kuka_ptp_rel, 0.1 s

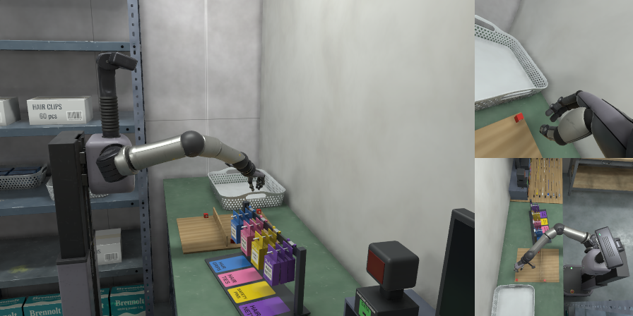R joints 111 17 49 76 -80 -19 41, 637 40 156, 6 22 -97, 91 40 15, 15, tips 13 26 104, 20 53 105, 5 53 105, -9 34 55. Torso joints 822. Base. Camera 207 -1529 721, 21 94 -26, 98 -21 1

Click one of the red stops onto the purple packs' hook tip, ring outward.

PTP_REL {A1 -3.49, A2 -4.27, A3 -0.36, A4 -4.67, A5 -6.77, A6 -3.55, A7 11.94}
